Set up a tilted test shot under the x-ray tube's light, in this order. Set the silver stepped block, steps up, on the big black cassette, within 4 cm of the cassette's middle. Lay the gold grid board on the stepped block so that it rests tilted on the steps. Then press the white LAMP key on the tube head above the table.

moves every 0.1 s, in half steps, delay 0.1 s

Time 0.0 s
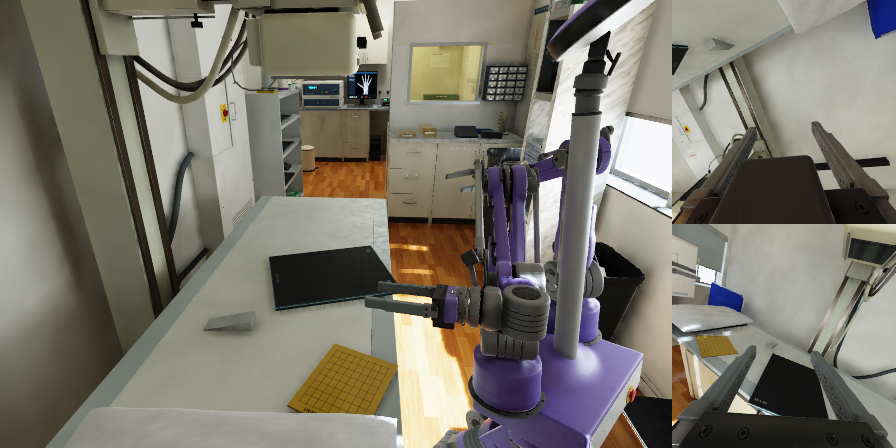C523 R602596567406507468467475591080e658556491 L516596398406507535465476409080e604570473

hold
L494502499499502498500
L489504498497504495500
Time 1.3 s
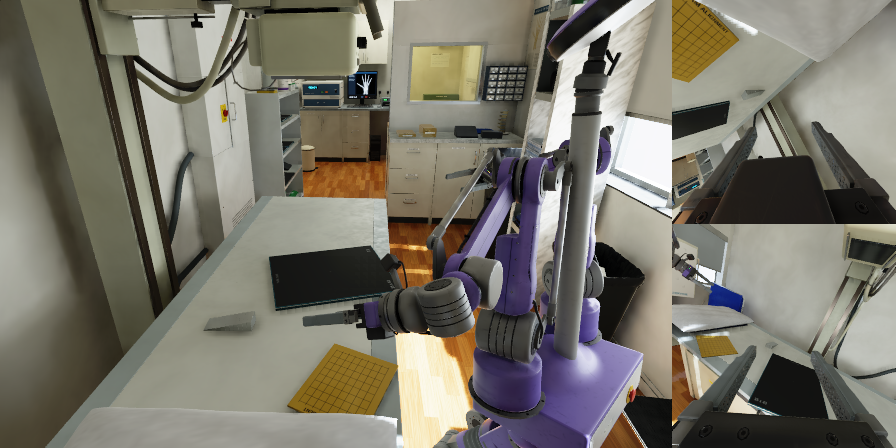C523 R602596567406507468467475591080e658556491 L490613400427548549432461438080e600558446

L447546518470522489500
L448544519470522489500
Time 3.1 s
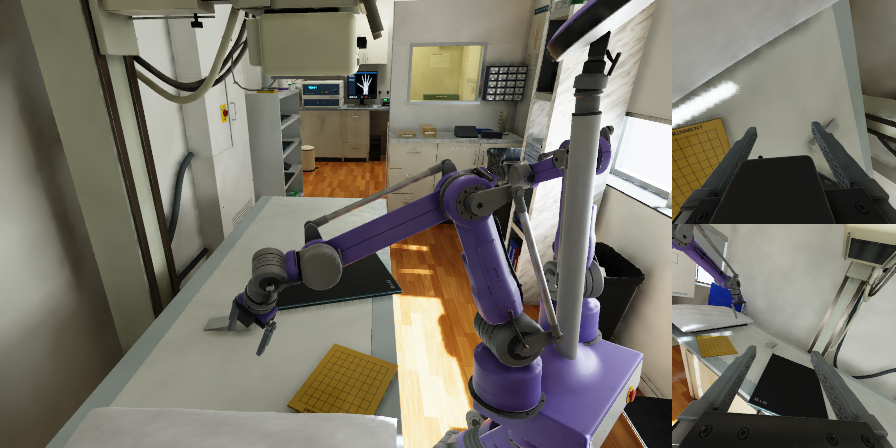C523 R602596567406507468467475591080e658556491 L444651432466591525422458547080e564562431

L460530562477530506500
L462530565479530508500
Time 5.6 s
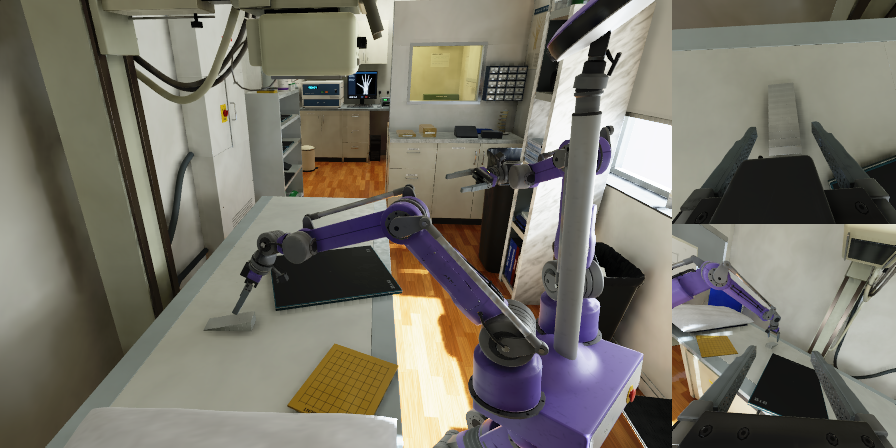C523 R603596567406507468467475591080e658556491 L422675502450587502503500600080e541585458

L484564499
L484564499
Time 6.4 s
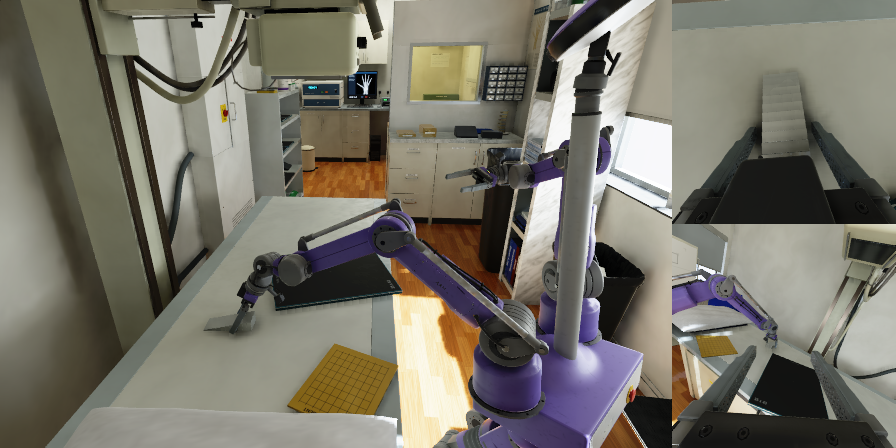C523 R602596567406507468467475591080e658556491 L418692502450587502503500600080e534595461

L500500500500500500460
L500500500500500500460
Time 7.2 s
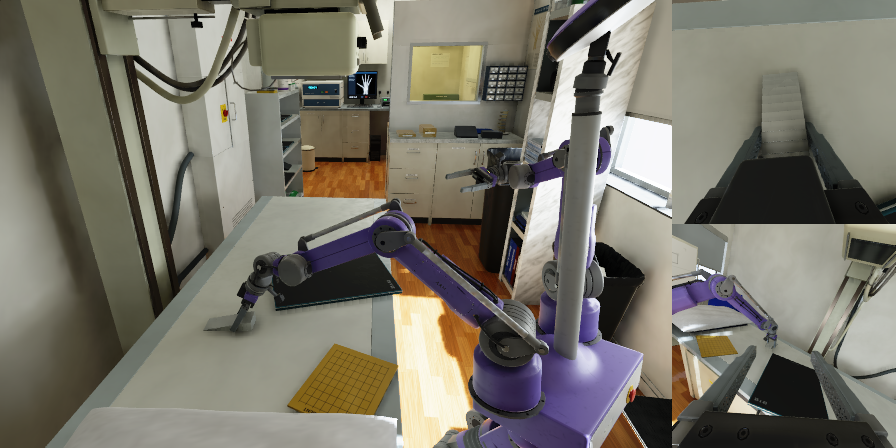C523 R602596567406507468467475591080e658556491 L418692502450587502503500600060e534595461

L500464500
L502442499
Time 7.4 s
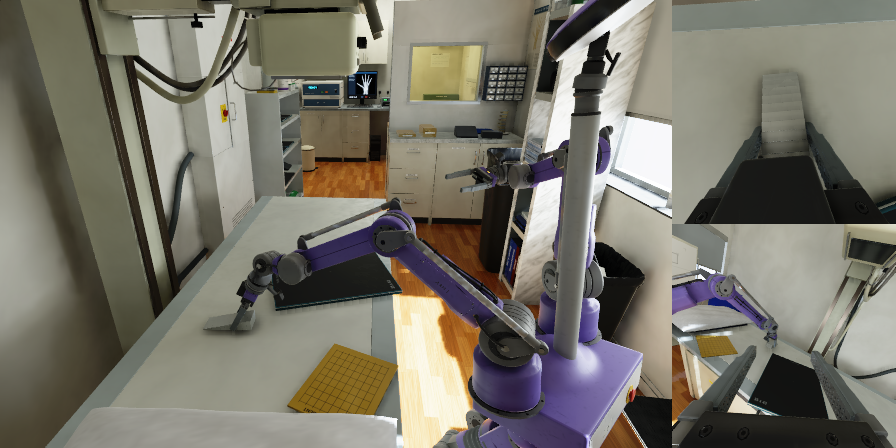C523 R602596567406507468467475591080e658556491 L418689502451587502503500600060e535594460

L503434501
L503446501
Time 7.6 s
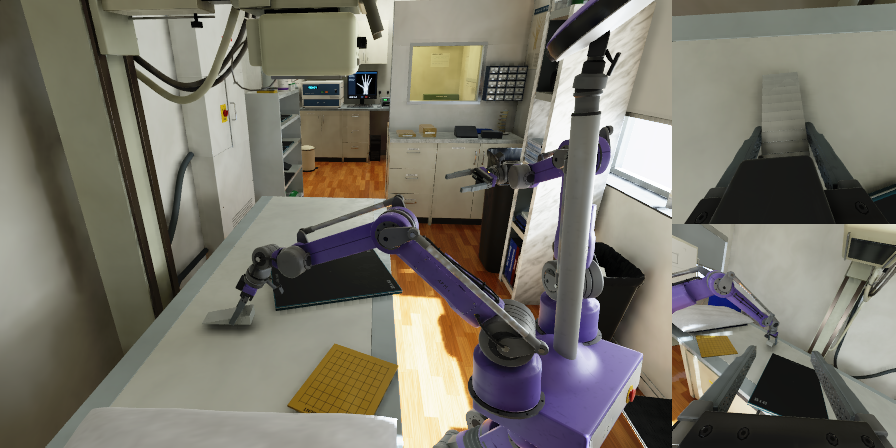C523 R602596567406507468467475591080e658556491 L418683502451587502503500600060e536592460

L500468500
hold
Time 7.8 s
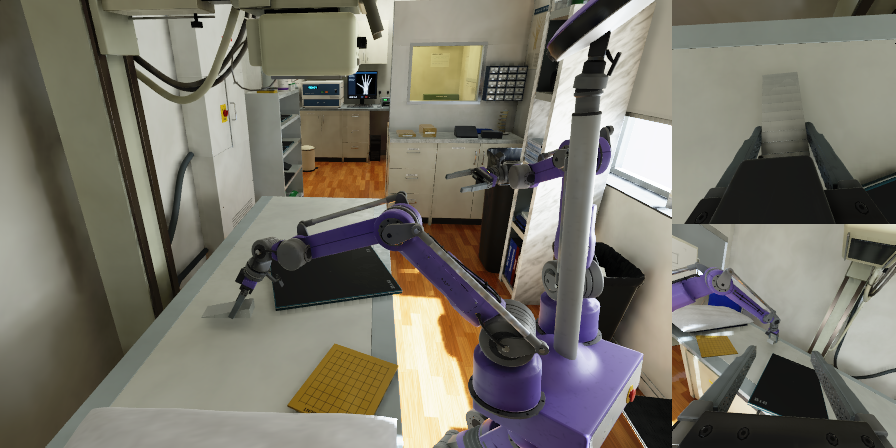C523 R602596567406507468467475591080e658556491 L418678502451587502503500600060e537590459

L500494500
hold
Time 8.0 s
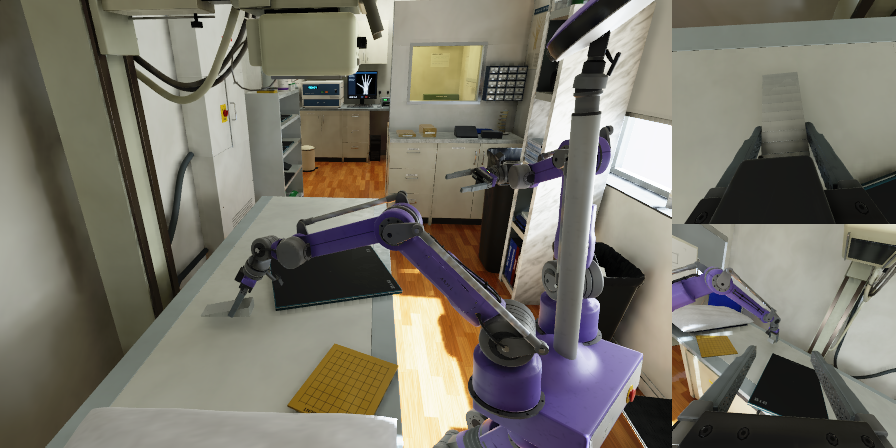C523 R602596567406507468467475591080e658556491 L418678502450587502503500600060e537589459

hold
hold
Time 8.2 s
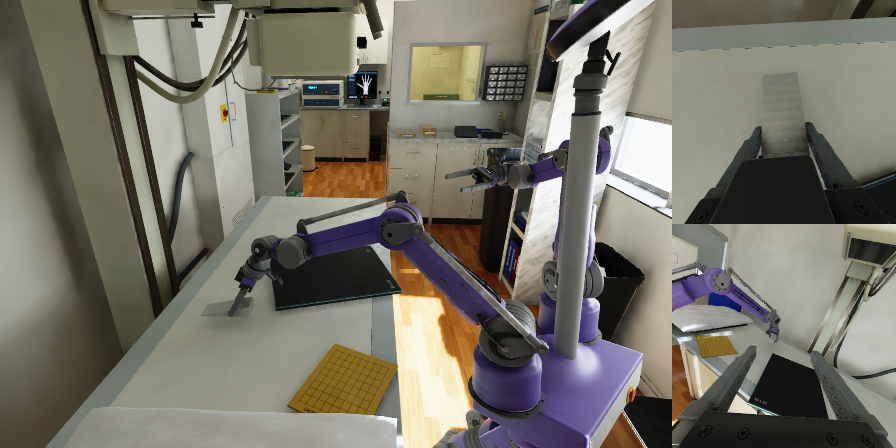C523 R602596567406507468467475591080e658556491 L418678502450587502503500600060e538589459

L505492504
L512486511
L527482525
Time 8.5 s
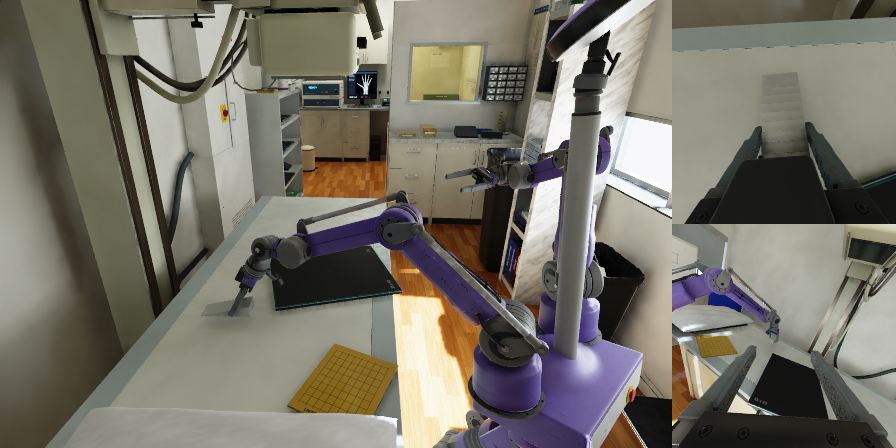C523 R602596567406507468467475591080e658556491 L419677503450587502503500600060e538588459

L543482541501502502500
L560486558
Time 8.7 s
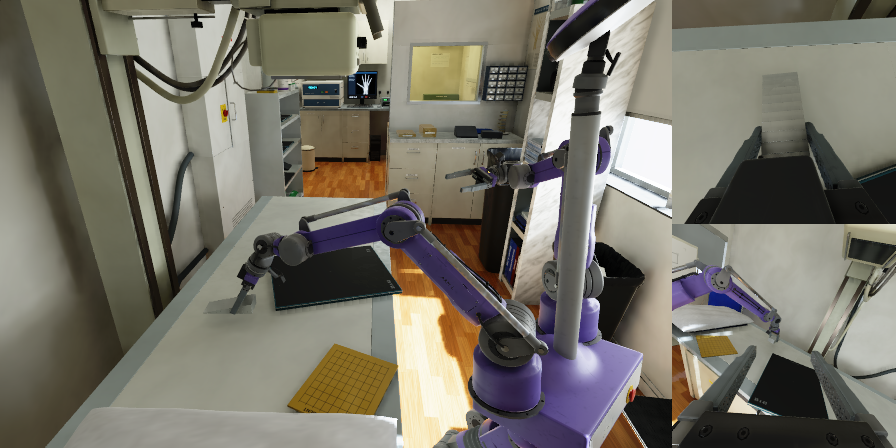C523 R602596567406507468467475591080e658556491 L421676504450587502503500600060e539588460

L572492569500502500500
L579496574498502501500
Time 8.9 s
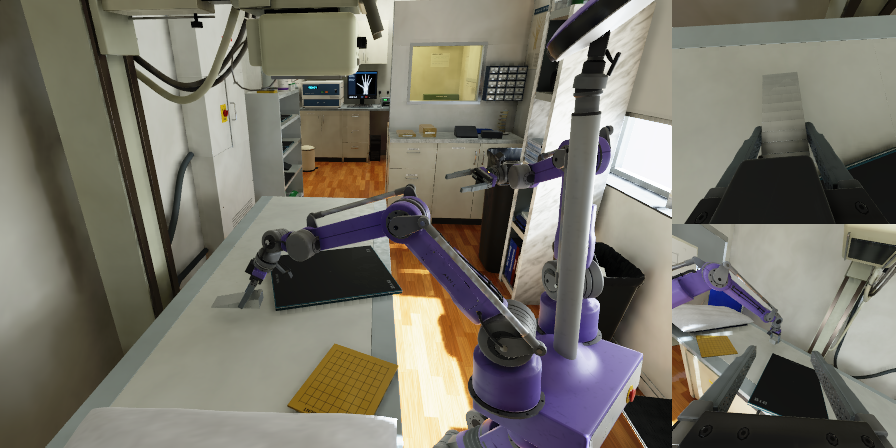C523 R602596567406507468467475591080e658556491 L429674512450587503504499600060e545584462

L580498576500502500500
L581498578500502500500
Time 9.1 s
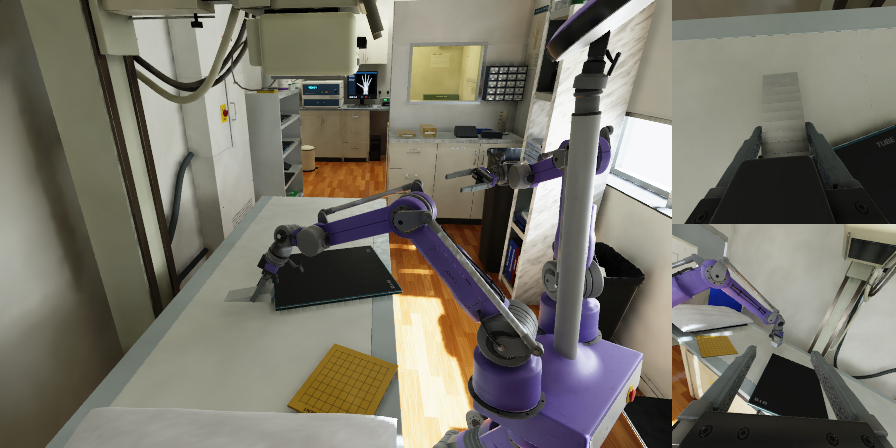C523 R602596567406507468467475591080e658556491 L435674518450586502505500600060e547583463

L581498578500502500500
L581498578500504500500
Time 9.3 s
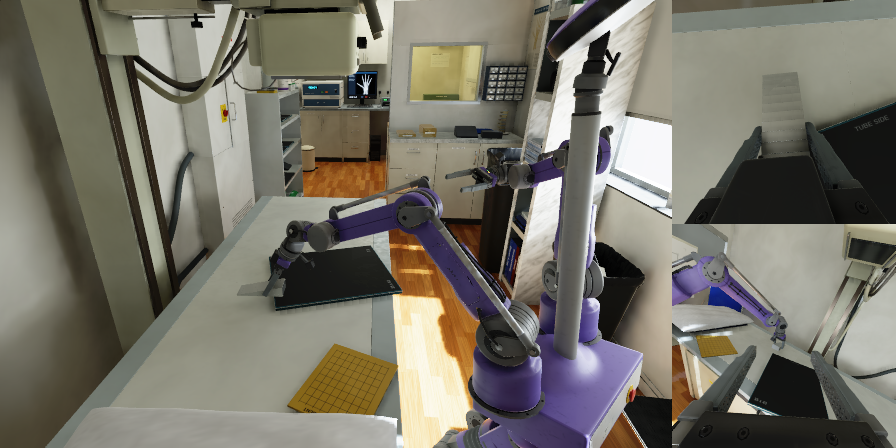C523 R602596567406507468467475591080e658556491 L443674526450586503505500600060e550582466

L580498576
L580498576500502500500
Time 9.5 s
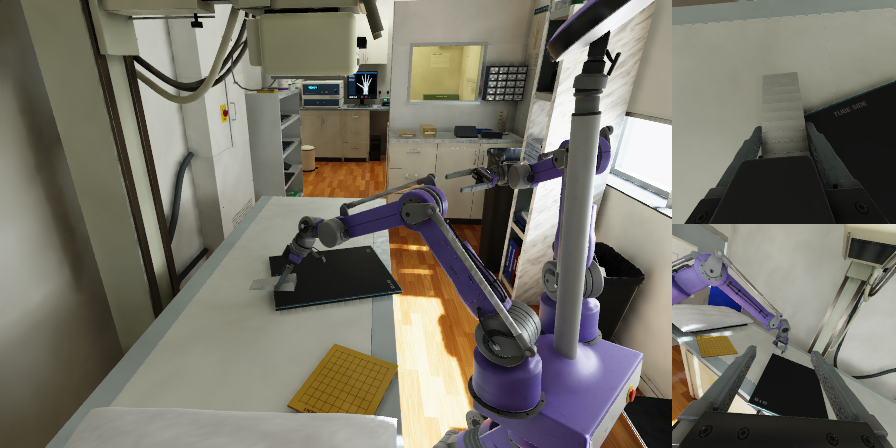C523 R602596567406507468467475591080e658556491 L452674535450586503507500600060e554581468

L581498578
L581500578500502500500
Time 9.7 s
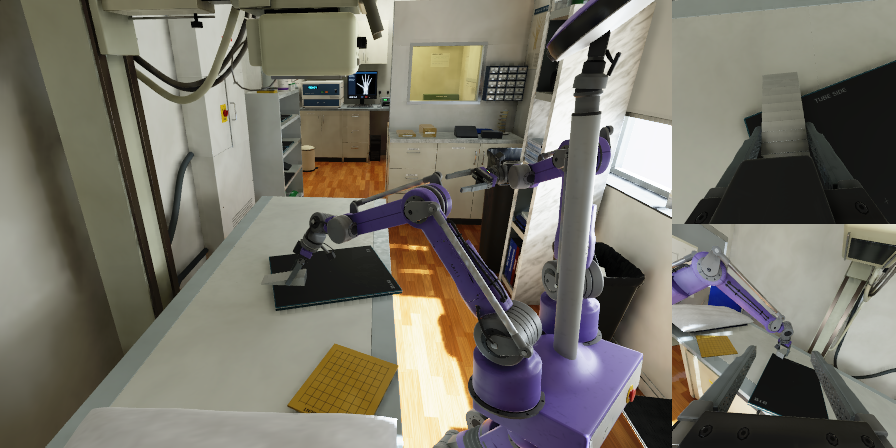C523 R602596567406507468467475591080e658556491 L460675543450586504507500600060e556581471

L579500579
L580498576500504500500
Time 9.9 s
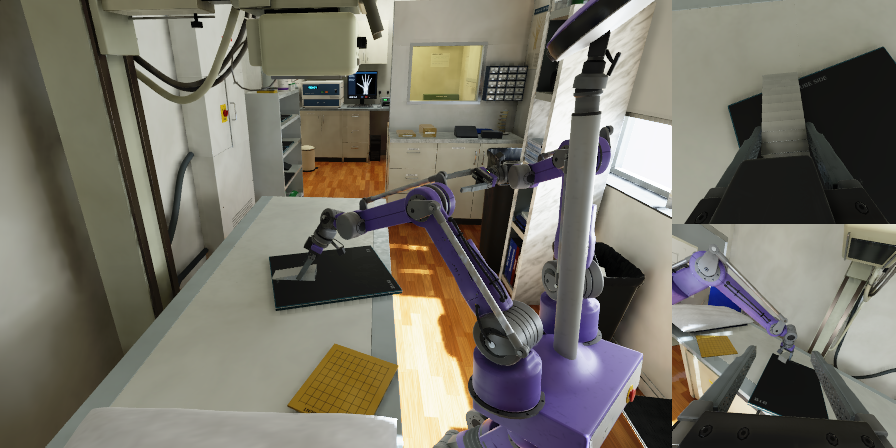C523 R602596567406507468467475591080e658556491 L469675551450586504508500600060e559581474

L580498576
L577504573
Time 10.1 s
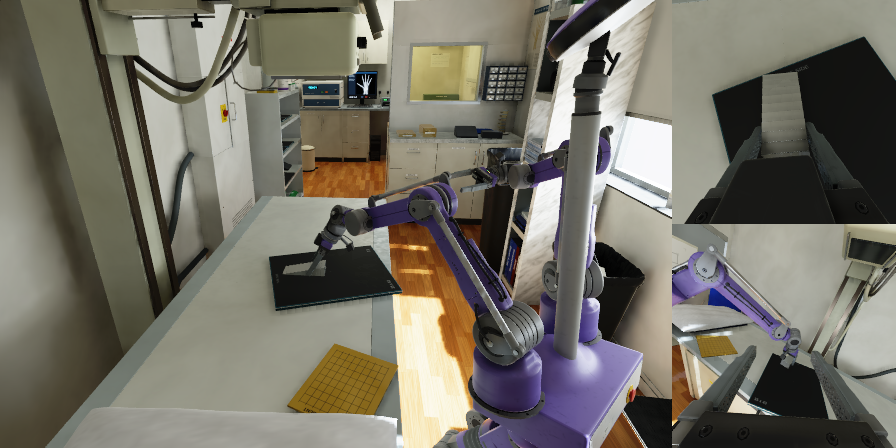C523 R602596567406507468467475591080e658556491 L477675560450586504509500600060e562582477

L570512569502502499500
L560520558
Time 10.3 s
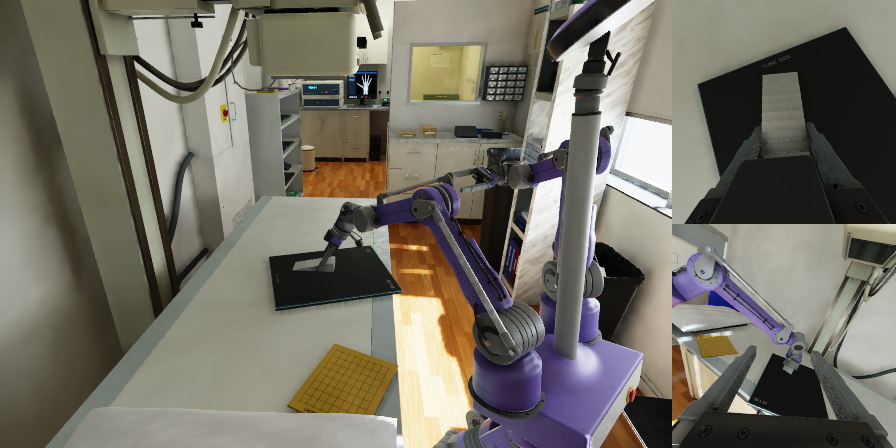C523 R602596567406507468467475591080e658556491 L486675567450586504509500600060e564584481

L549530546501502502500
L533536530
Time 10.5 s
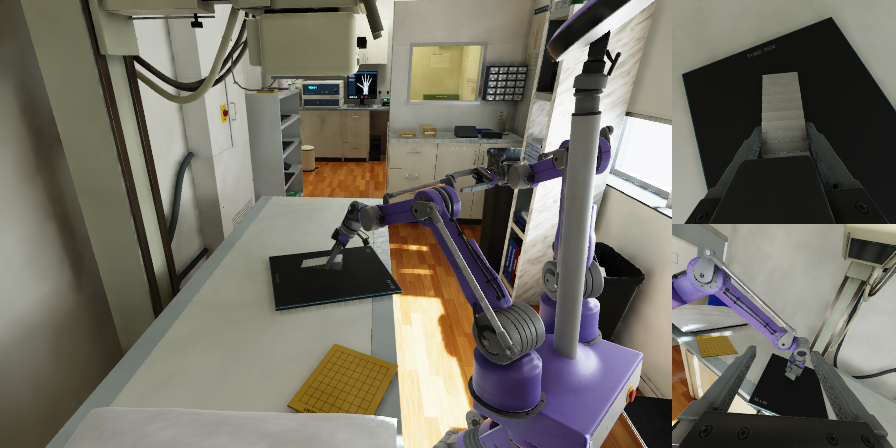C523 R602596567406507468467475591080e658556491 L492678574450587505510500599060e566586484

L520536518
L508532509
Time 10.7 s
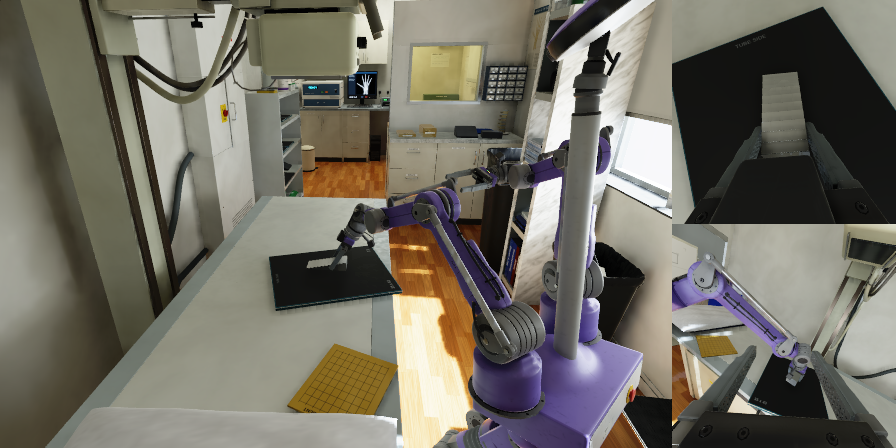C523 R602596567406507468467475591080e658556491 L496682578449586505511500599060e567589487

L504524502
L502516499
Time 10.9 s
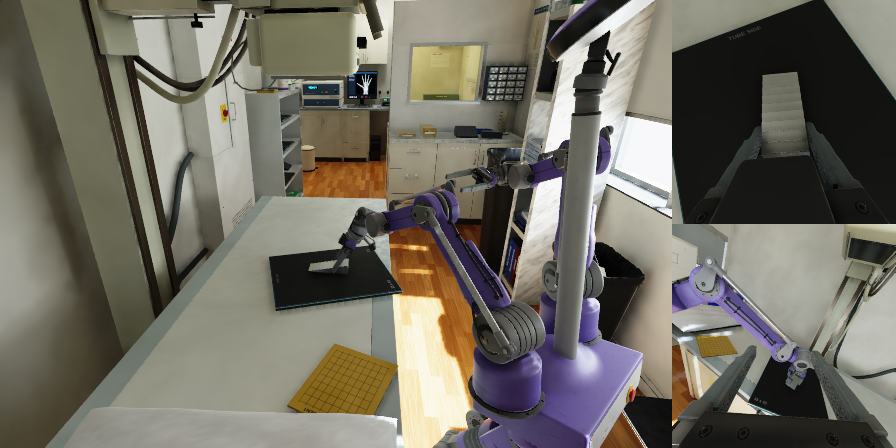C523 R602596567406507468467475591080e658556491 L497686579450586506511500599060e567592489

L500510500499500498520
hold
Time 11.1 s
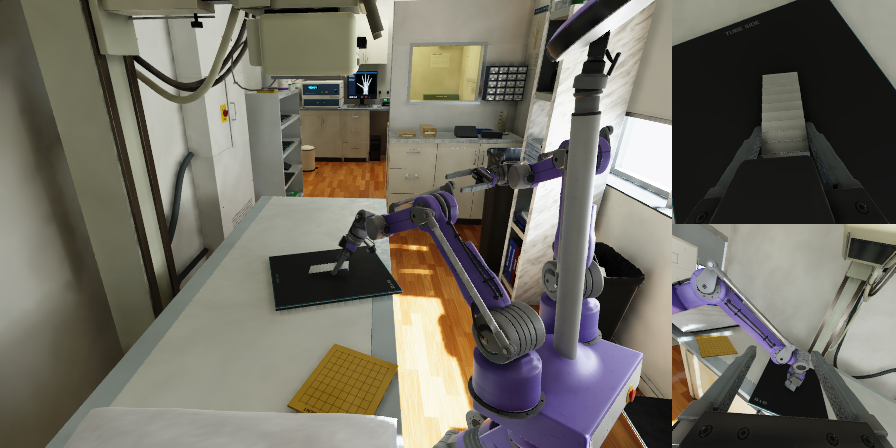C523 R602596567406507468467475591080e658556491 L497688579450586506511500599060e566592489

hold
hold
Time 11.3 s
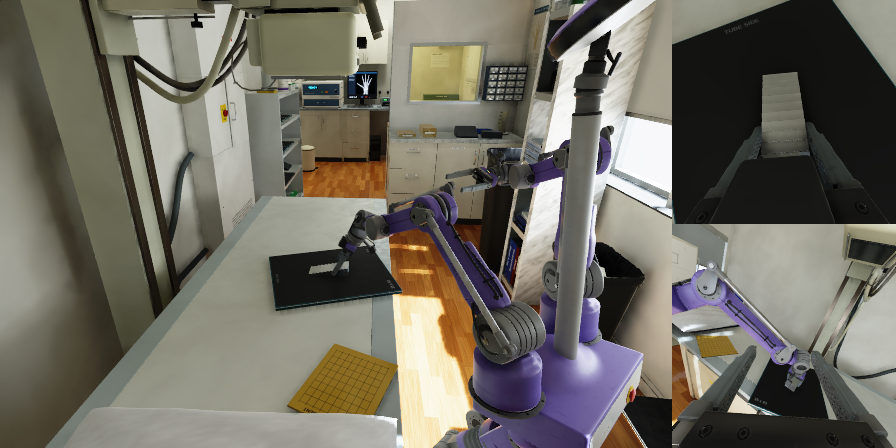C523 R603596567406507468467475591080e658556491 L497688579450587505511500599064e566592489

hold
hold
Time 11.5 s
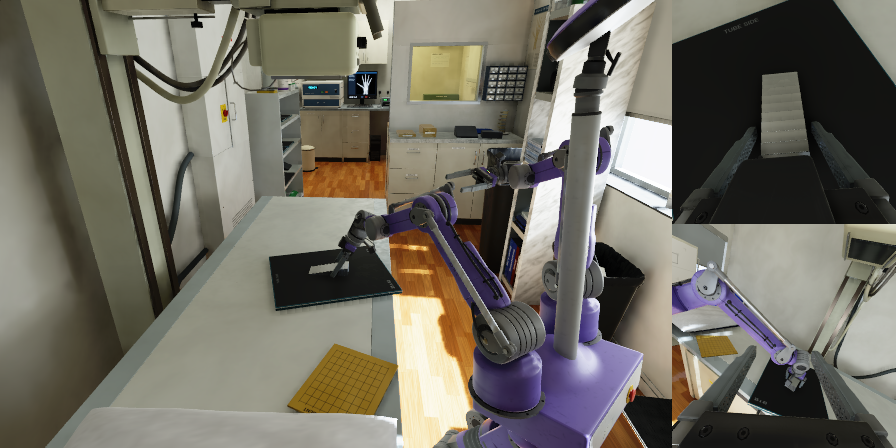C523 R602596567406507468467475591080e658556491 L497688579450587505511500599080e566593489

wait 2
L502490499
L506476498
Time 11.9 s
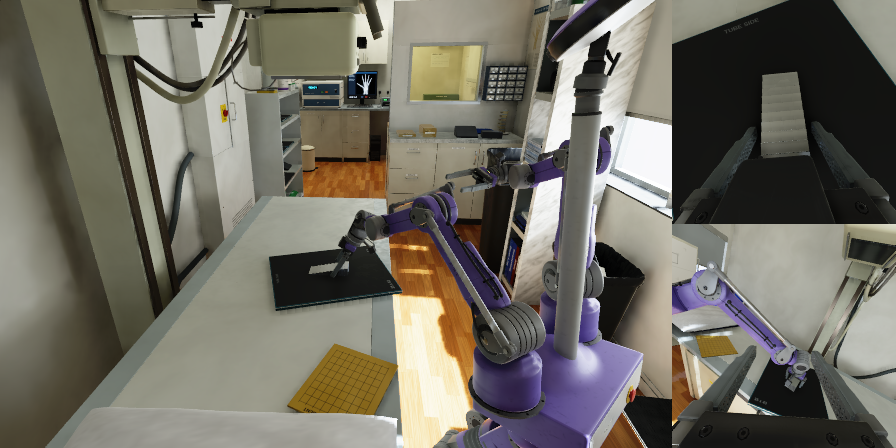C523 R602596567406507468467475591080e658556491 L497688579450587505511500599080e566593489

L512454499
L517438496
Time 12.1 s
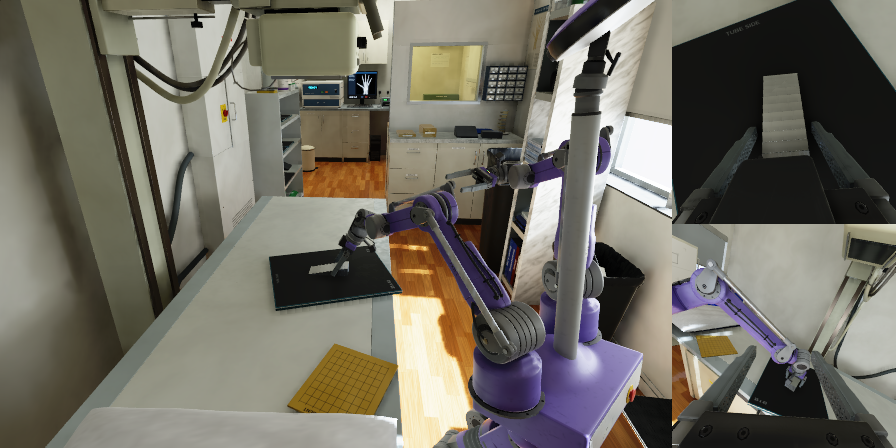C523 R602596567406507468467475591080e658556491 L498685579450587505511500599080e567590488

L519428489501498502500
L521426478502494499500
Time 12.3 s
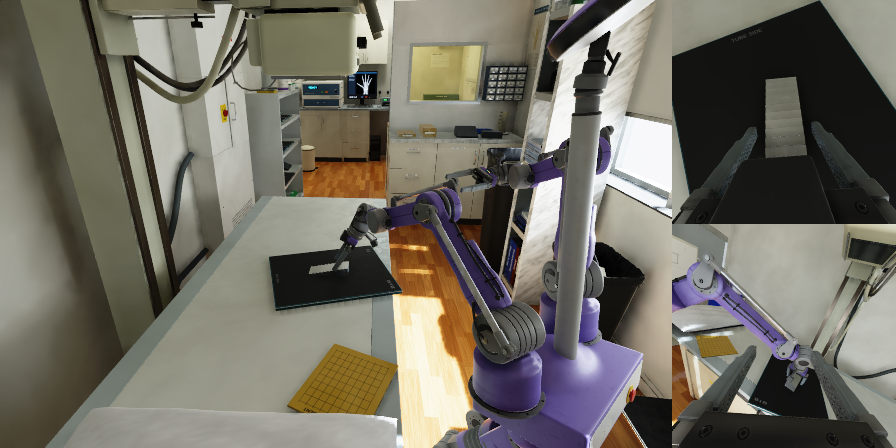C523 R602596567406507468467475591080e658556491 L499679578450587505511500599080e568588487

L522442458502488499500
L519464436502482499500
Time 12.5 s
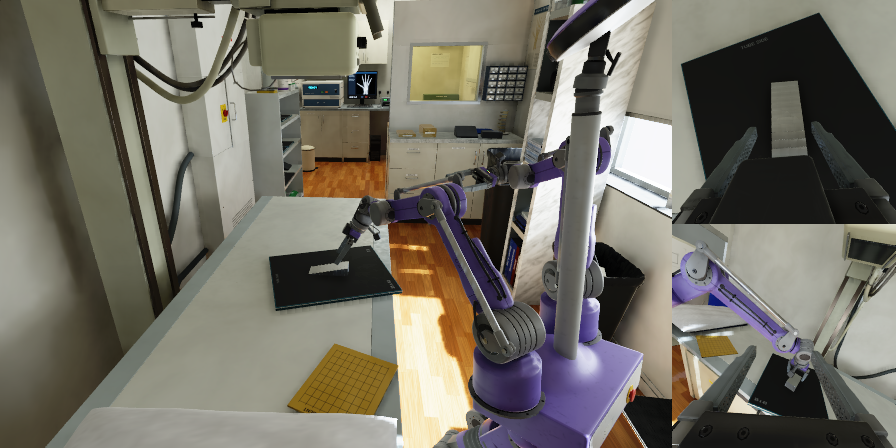C523 R602596567406507467467475591080e658556491 L501672576450587505509500600080e570583483

L517488413503476498500
L516502397504472495500
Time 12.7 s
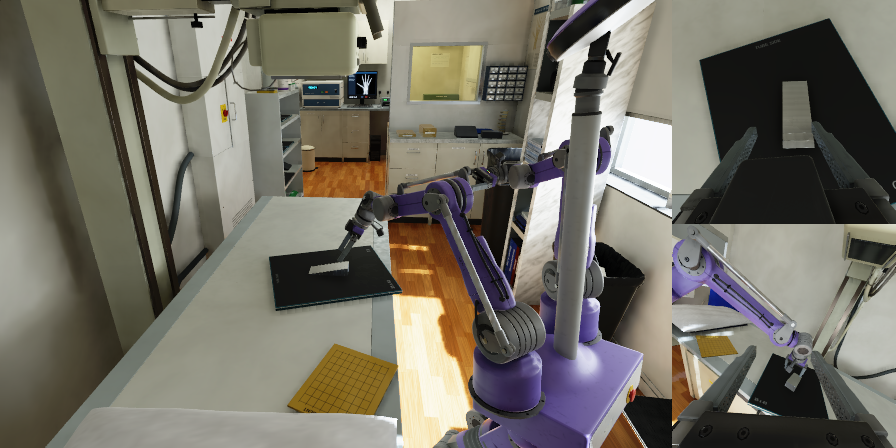C523 R602596567406507467467475591080e658556491 L504667570450587502502499600080e572578478

L516510389504470495500
L514510388503468498476
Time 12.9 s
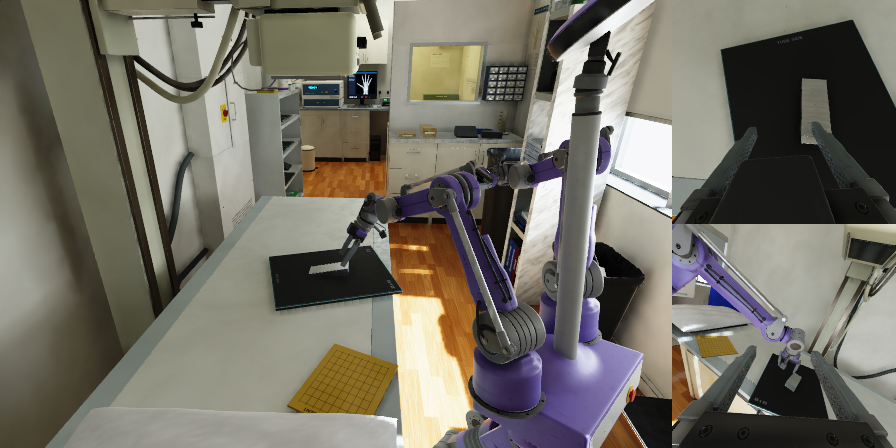C523 R602596567406507467467475591080e658556491 L505667559452588499492497600080e574573472

L514510388503468498500
R499502498 L516510387503468498500
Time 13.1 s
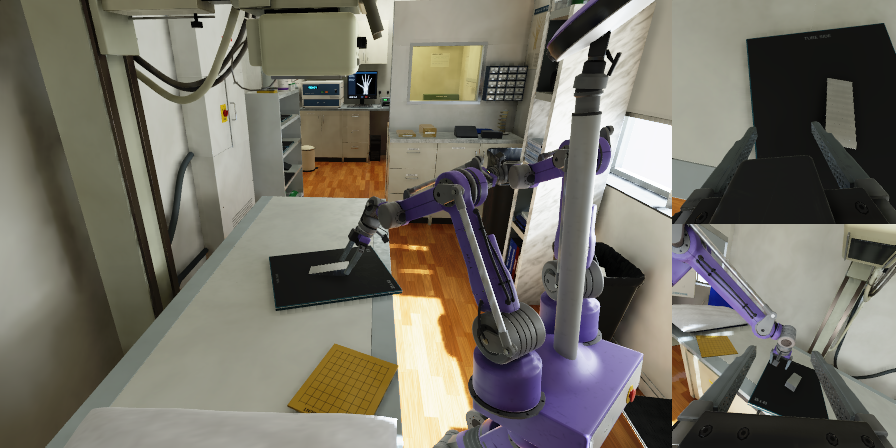C523 R602596567406507467467475591080e658556491 L507669547453588495481495598080e575569466

R492506491498498497500 L516512387503468498500
R481512479497496495500 L517512388504468495500
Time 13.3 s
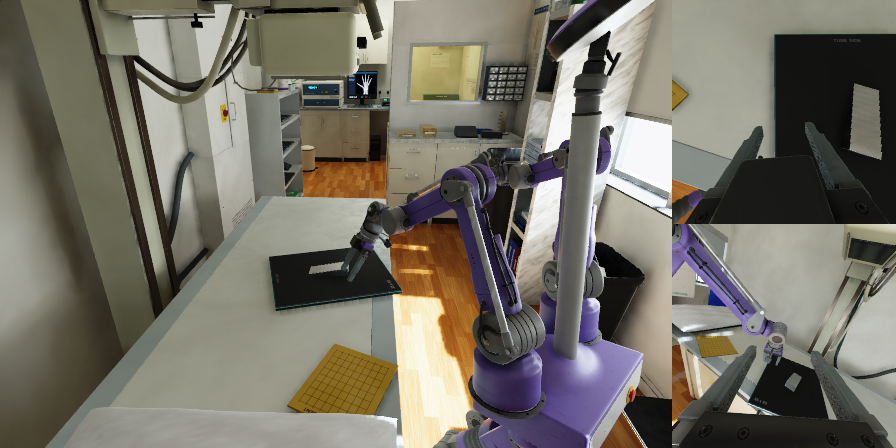C523 R602596567406507467467475591080e658556491 L509670535454589491470494595056e577565460

R462524463493492490500 L514510388505468497500
R448536446491490484500 L514510388503468498500
